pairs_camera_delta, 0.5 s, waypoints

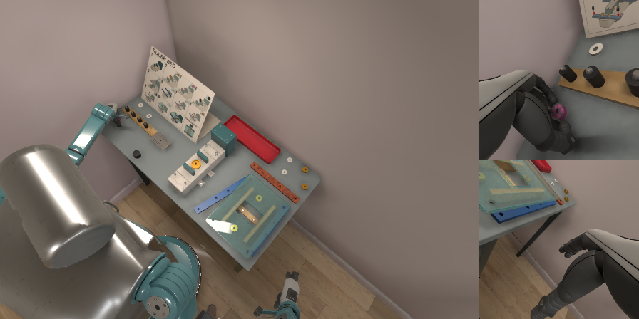R 156 469 952, -7 44 90, 49 -77 41, 96, tips 15 -12 123, 21 106 124, 4 106 125. L -594 -196 1306, -7 44 89, 32 86 -40, 22, tips 17 -21 106, 17 -73 107, 7 -43 75. Base. Camera 1120, 7 -44 -90

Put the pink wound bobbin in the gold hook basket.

R: position x=+0 y=+0 z=+0 | L: position x=+0 y=+1 z=+1 rotation rx=-0.2 ry=+0.0 rz=+0.0 grip=-8 thumb thumb_x=+0 thumb_y=-5 thumb_z=+0 index index_x=+0 index_y=+8 index_z=+1 middle middle_x=+0 middle_y=+0 middle_z=+0 | base forward=+0 left=+0 turn_left=+0.0
